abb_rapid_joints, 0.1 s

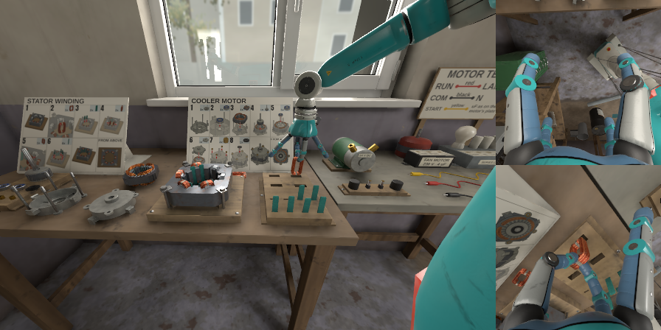R joints 69 88 -95 95 -82 58 60, 411 -517 72, 1 0 -100, -74 67 -1, 6, tips 0 -9 122, 89 0 115, 0 10 123, -90 0 113. L joints 105 50 -65 83 -70 109 -29, 464 168 419, 0 0 -100, 0 -100 0, 126, tips 0 73 123, 73 0 123, 0 -73 123, -73 0 123. Torso joints 471. Head -41 26. Camera 146 -61 291, 67 -59 -44, -66 -75 0
T_ROB_R: MoveAbsJ [69.4,88.1,-95.2,94.7,-82.3,58.2,60.4], vmax, fine, tool0;
T_ROB_R: g_MoveTo 6.3;
T_ROB_R: Set_thumb [0.0,-9.4,122.1];
T_ROB_R: Set_index [89.2,0.0,114.6];
T_ROB_R: Set_middle [0.0,10.3,122.9];
T_ROB_R: Set_ring [-90.5,0.0,113.2];
T_ROB_L: MoveAbsJ [105.4,49.9,-64.6,83.1,-70.0,109.2,-29.0], vmax, fine, tool0;
T_ROB_L: g_MoveTo 126.1;
T_ROB_L: Set_thumb [0.0,72.7,123.1];
T_ROB_L: Set_index [72.8,0.0,123.1];
T_ROB_L: Set_middle [0.0,-72.8,123.1];
T_ROB_L: Set_ring [-72.8,0.0,123.1];
Set_torso [470.9];
Set_head [-41.3,26.3];

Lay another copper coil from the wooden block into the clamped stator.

T_ROB_R: MoveAbsJ [73.4,91.2,-92.4,97.8,-81.0,64.6,52.8], vmax, fine, tool0;
T_ROB_R: g_MoveTo 0.0;
T_ROB_R: Set_thumb [0.0,14.2,104.1];
T_ROB_R: Set_index [85.5,0.0,117.5];
T_ROB_R: Set_middle [0.0,-24.4,92.3];
T_ROB_R: Set_ring [-84.5,0.0,117.2];
T_ROB_L: MoveAbsJ [105.4,50.0,-64.6,83.1,-70.0,109.2,-29.0], vmax, fine, tool0;
